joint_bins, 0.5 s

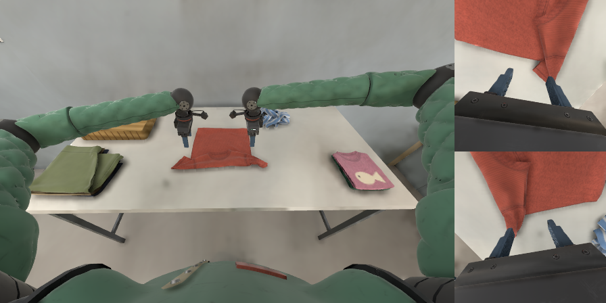R joints 95 40 -106 115 86 -81 -14, 679 -116 917, 0 -8 -100, 100 0 0, 69. L joints 76 49 -83 118 77 -95 -22, 673 193 916, 0 9 -100, -100 0 0, 68. Torso joints 670. Base. Head 0 48. Camera 143 1 1427, 66 0 -75, 0 -100 0

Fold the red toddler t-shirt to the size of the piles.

118 123 127 127 121 139 164 132 115 124 129 133 120 136 183 132 129 128 128 128 128 128
